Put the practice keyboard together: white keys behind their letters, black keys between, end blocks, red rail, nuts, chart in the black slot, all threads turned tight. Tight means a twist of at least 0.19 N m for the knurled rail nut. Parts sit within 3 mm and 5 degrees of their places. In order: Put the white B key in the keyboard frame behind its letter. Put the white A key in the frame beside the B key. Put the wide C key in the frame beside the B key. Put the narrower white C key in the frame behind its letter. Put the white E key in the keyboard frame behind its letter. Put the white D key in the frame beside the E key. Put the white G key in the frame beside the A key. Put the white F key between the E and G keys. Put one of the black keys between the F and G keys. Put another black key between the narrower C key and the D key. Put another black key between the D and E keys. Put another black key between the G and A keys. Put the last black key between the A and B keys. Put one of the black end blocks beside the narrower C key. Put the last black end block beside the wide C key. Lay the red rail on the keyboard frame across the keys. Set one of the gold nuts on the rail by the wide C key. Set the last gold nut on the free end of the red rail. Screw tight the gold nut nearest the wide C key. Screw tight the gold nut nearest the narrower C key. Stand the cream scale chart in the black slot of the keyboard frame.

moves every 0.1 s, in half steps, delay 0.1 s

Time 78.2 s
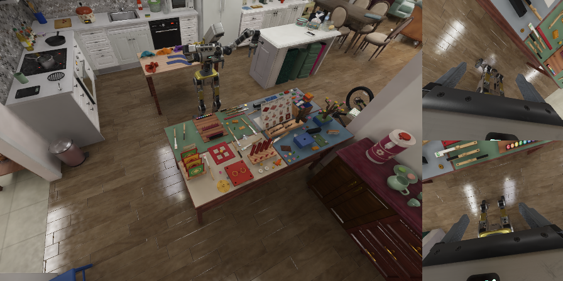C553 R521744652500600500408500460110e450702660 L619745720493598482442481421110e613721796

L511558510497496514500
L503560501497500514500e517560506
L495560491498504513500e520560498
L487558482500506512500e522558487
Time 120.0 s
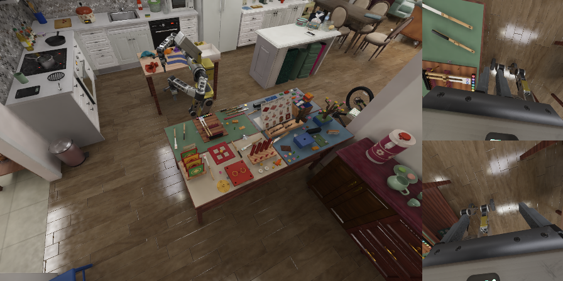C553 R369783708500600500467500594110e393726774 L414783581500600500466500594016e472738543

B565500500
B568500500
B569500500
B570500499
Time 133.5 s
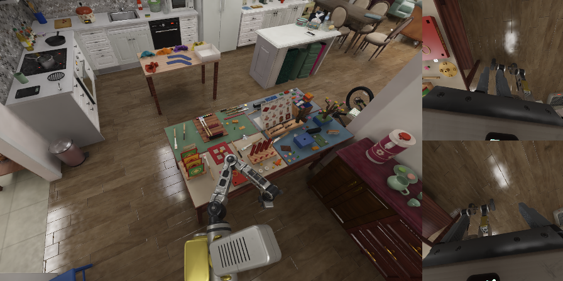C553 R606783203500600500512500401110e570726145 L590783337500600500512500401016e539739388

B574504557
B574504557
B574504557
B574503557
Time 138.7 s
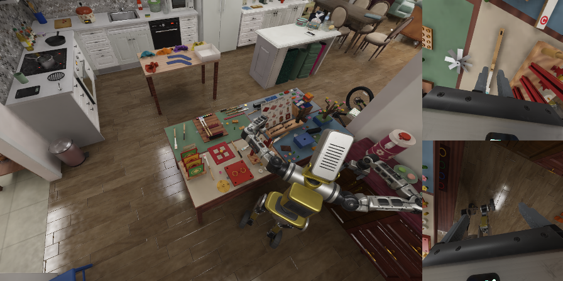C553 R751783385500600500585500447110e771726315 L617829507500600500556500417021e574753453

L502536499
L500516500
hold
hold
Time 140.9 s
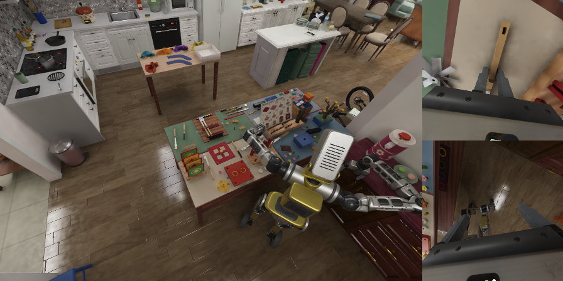C553 R751783385500600500585500447110e771726315 L618850505500600500556500417011e578761454

hold
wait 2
R507504500500494500500 L500488500
R515512502500488500500e504516500 L500474500
R530522503500478500500e508528498 L501448502
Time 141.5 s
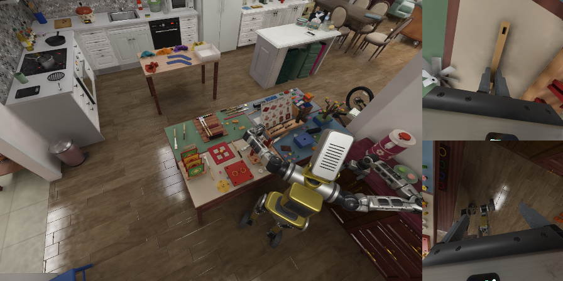C553 R752783385500600500587500450110e771728315 L618848505500600500556500417011e577760454

R543530505500466500500 L502426499
R558542507500454500500 L501410495500498500500e474460492
R570550507500444500500 L503404489500496500500e477460493
R578556509500438500500 L508400481498496501500e475462489
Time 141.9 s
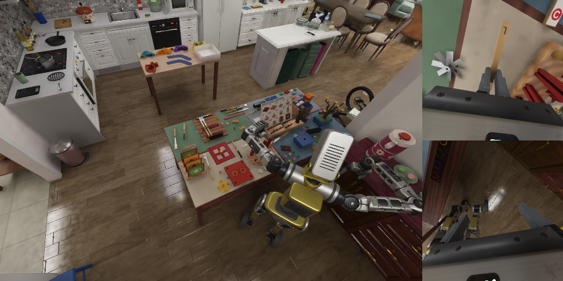C553 R762791386499600500597501477110e773733315 L618831504500600500557500417011e572752452

R581558510499436498500e508528509 L512400477498494501500
R580558508501436497500 L511404472498492501500
R575554509502440499500 L510404470500492500500
R563544509500448500500 L511404468500492500500
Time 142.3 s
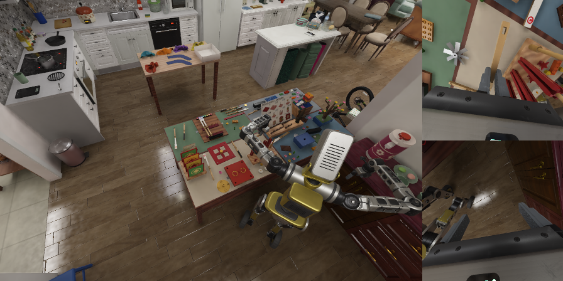C553 R780804388499600500597501524110e774739318 L620809499500600500560500420011e567746449

R549534508500458500500 L512406469499492498500
R534522505502472499500 L511414472497494499500
R518514503501484497500 L511426475498494501500
R508506502 L508446481
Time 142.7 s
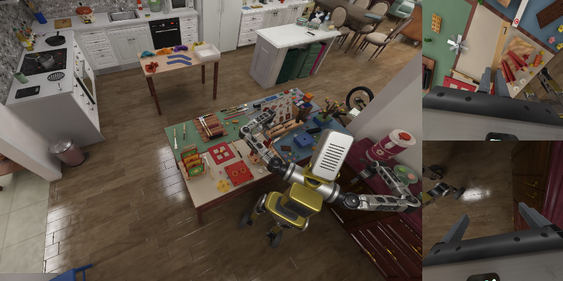C553 R789811390499600500587501549110e775740321 L623789492500600500565500424011e566742448

R503502501500498500500 L505468490500498500500
L502486496
hold
hold
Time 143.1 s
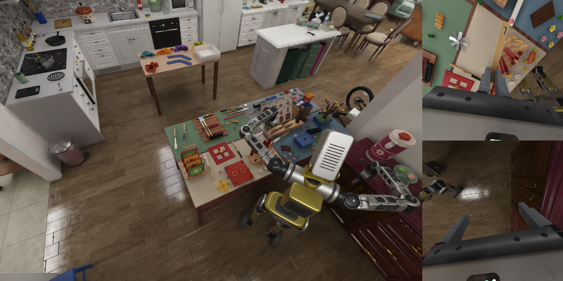C553 R790811390500600500586500551110e775740321 L624783490500600500566500425011e566741448

hold
B500500502
B500500508
B500500516
B500500525
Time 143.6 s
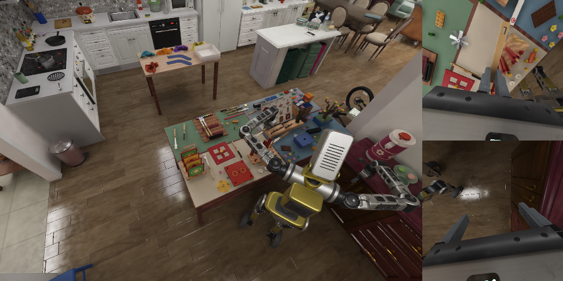C553 R789811393500600500585500553110e776740324 L620783490500600500568500426011e564741446

L497500499 B500500533
R498500501 B500500541
B500500549
R499500503 B500500556
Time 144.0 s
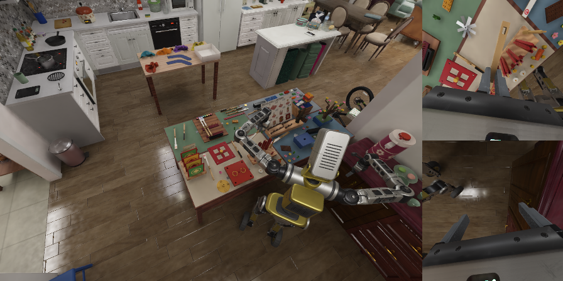C553 R782811410500600500578500563110e777740340 L603783485500600500576500435011e552741435

L497500499 B500500561
B500500566
B500500571
B500500575
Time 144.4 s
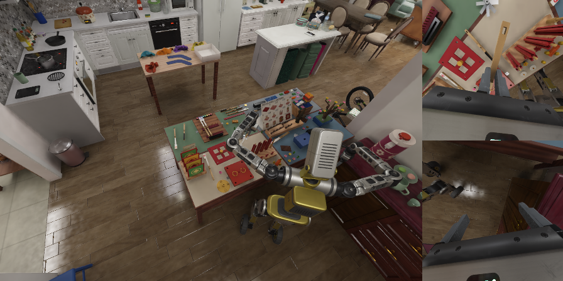C553 R767811436500600500564501577110e776740367 L575783473500600500588500452011e536741414

B500500578
R498498501 B500500580
B500500582
R500500500 B500500582
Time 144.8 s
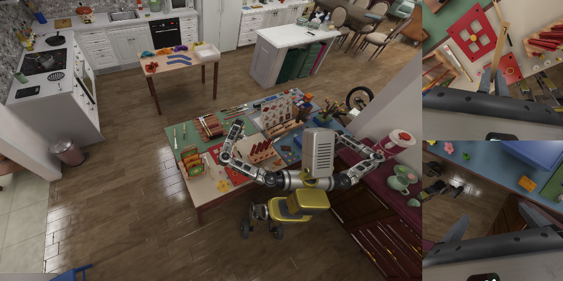C553 R741811463500600499543501590110e767740397 L547783452500600500597500474011e523741385

B500500580
B500500578
B500500576
B500500573
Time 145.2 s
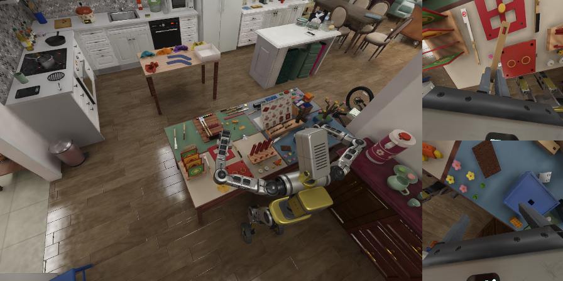C553 R710811482500600499520501598110e751740425 L524783424500600500600500498011e517741353

B500500569
B500500563
B500500557
R502500499 B500500551
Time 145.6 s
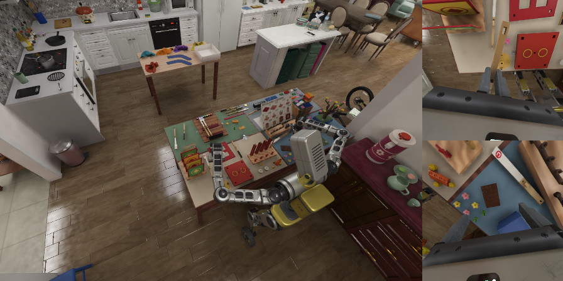C553 R682811491500600499500501600110e734740443 L511783399500600500598500518011e518741328

B500500544
L501498502 B500500536
B500500528
R503500501 B500500520
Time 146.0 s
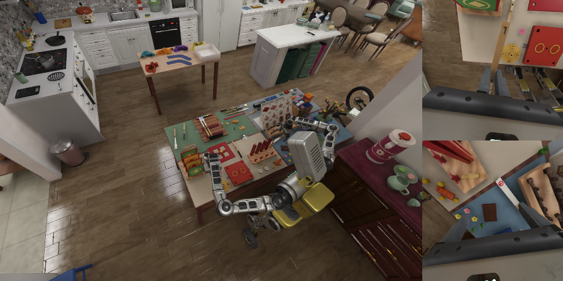C553 R666811494500600500489500599110e722740453 L506783383500600500596500529011e521741313

L501500502 B500500511
hold
L501500502
hold
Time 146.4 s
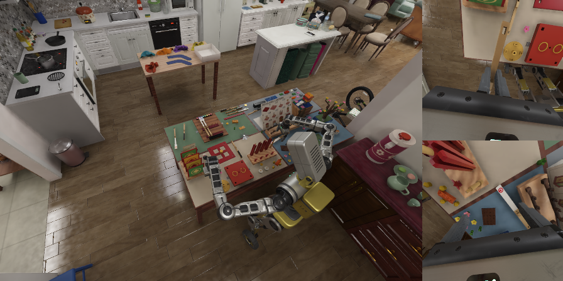C553 R663811495500600500487500599110e720740454 L506783380500600500595500531011e522741311

hold
R503508505500494500460 L512500500500498500500
R507518515500486500460 L528500500500494500500
R512536528500476500460 L552500497500488500500
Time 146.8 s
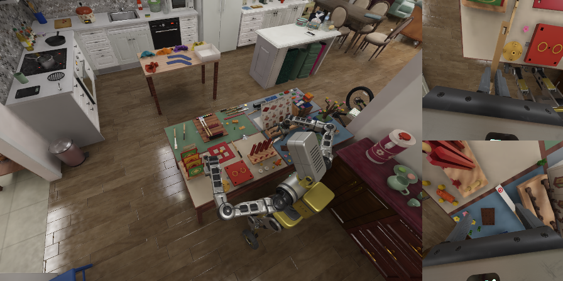C553 R664813496500600500482500598070e720741454 L509783380500600500594500533011e522741310

R515552540500466500460 L575498497500482500500
R519566547500458500460 L593498495500478500500
R520576549501454502500 L602500495499476498500
R516580539501464502500 L597500495499478498500
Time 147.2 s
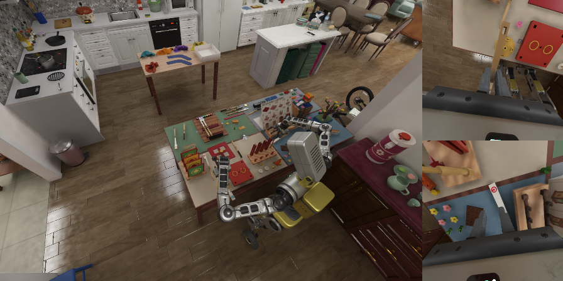C553 R667827506500600499454501589028e714747457 L528783379499600500588501548011e523741309

R511574526502476499500e467528515 L584500496501480497500
R504556514502488499500 L560500499501486497500
R500536504 L537500499499492498500
R500518500 L518500499500496500500
